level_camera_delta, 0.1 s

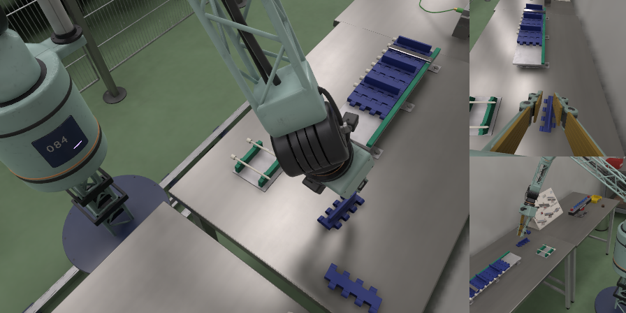R 198 659 420, 38 85 36, 70 0 -72, 30. Camera 779, -7 80 60, 100 8 0

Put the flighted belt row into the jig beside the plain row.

R492520472499502501500
